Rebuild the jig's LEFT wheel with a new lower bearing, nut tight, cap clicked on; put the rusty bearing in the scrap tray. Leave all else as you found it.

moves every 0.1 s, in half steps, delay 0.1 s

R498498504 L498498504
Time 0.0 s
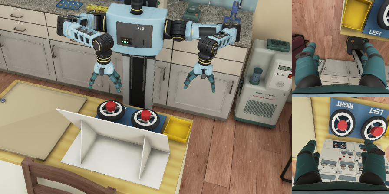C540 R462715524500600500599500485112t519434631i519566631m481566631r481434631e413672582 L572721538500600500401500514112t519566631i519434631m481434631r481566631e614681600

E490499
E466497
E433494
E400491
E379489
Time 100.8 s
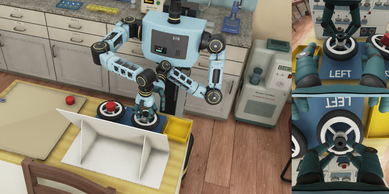C540 R508751516500600500593500463027t518479631i519522631m481521631r481479631e454700570 L516751537471537412405500532112t519566631i519434631m481434631r481566631e600760570

Rt500501500i500498500m500495500r500505500
Ri500499500m500495500r500505500
Rt500500499m500495500r500505500
Rm500495500r500505500
Rm500495500r500505500
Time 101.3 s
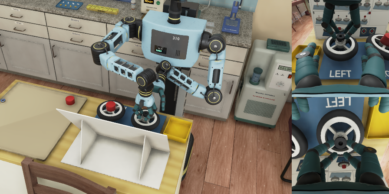C540 R508751516500600500593500463026t518479632i519522632m481515631r481485631e454700570 L516751537471537412405500532112t519566631i519434631m481434631r481566631e600760570

Rm500495500r500505500
Rm500495500r500505500
Rm500495500r500505500
Rm500495500r500505500
Rt500503499i500495498m500497498r500503498
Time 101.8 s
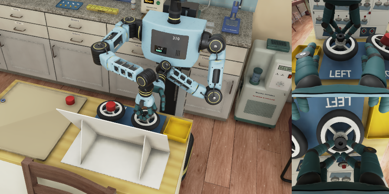C540 R508751516500600500593500463026t518479631i519522632m481508631r481492631e454700570 L516751537471537412405500532112t519566631i519434631m481434631r481566631e600760570

Rt500509497i500486495m500489494r500510494
Rt500514495i500478492m500482490r500518490
Rt500516494i500476491m500480489r500520489
R501498502m500481489
hold
hold
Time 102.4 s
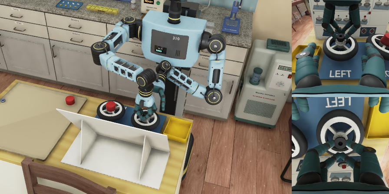C540 R508751516500600500593500463022t518481631i519519631m481505630r481495630e454700570 L516751537471537412405500532112t519566631i519434631m481434631r481566631e600760570

R506498501500476500500
R509498499498448501500
R514498500498410501500
R520498502498380501500
R522498505500362500500
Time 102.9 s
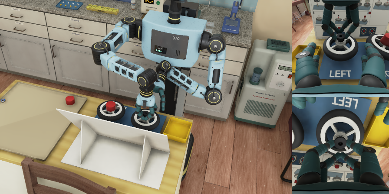C540 R509751515500600500600500493022t519481631i519519631m481505630r481495630e454700569 L516751537471537412405500532112t519566631i519434631m481434631r481566631e600760570

R522498509500354500500
R520498513500352500500
R519498519500350500500
R516498521500350500500
R512498523498350501500
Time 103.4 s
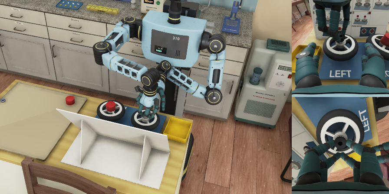C540 R513751517500600500560500580022t519481631i519519631m481505630r481495630e456699568 L516751537471537412405500532112t519566631i519434631m481434631r481566631e600760570

R506498525498350501500
R502498525498350501500
R496498524500350500500
R492498524500350500500
R488498522500350500500
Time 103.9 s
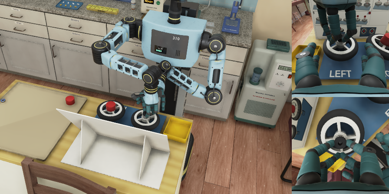C540 R514751522500600500463500593022t519481631i519519631m481505630r481495630e454698569 L516751537471537412405500532112t519566631i519434631m481434631r481566631e600760570

R484498520498350501500
R482498513498350501500
R480498510498350501500
R479498504500350500500
R477498500500350500500
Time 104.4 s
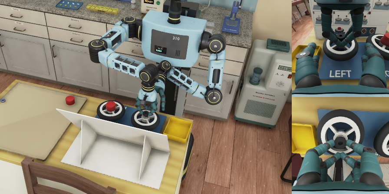C540 R511750524500600500401500517022t519481630i519520631m481505630r481495630e450698571 L516751537471537412405500532112t519566631i519434631m481434631r481566631e600760570

R478498495500350500500
R480498491498350501500
R483498487498350501500
R486498485498350501500
R491498482501350502500
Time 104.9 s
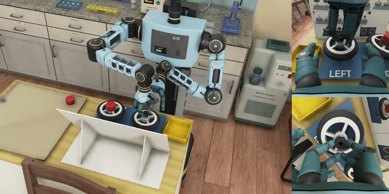C540 R506750523501600500435500424022t518481630i519520631m481505630r481495630e448698573 L516751537471537412405500532112t519566631i519434631m481434631r481566631e600760570

R494498480501348502500
R499500479500350500500
R503500479500352500500
R507498484498370501500
R508498486498394501500
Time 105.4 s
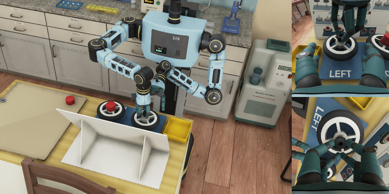C540 R505750518500600500531500405022t518481630i519520631m481505630r481495630e450697572 L516751537471537412405500532112t519566631i519434631m481434631r481566631e600760570

R507498493498432501500
R503498498500464500500
hold
hold
R501500502
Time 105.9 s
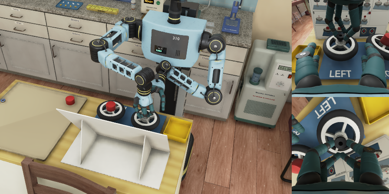C540 R506750517500600500564500423022t518481630i519520631m481505630r481495630e452697571 L516751537471537412405500532112t519566631i519434631m481434631r481566631e600760570

hold
R501498502
R501494502
R501488502
R501486502
R501486502
R501486502
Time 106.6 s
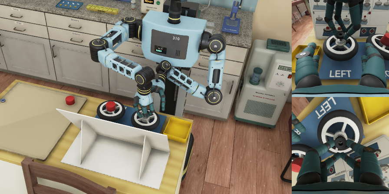C540 R506749517500600500564500423022t518481630i519520631m481505630r481495630e452696570 L516751537471537412405500532112t519566631i519434631m481434631r481566631e600760570

R501486502
R501486502
R499488503
hold
hold
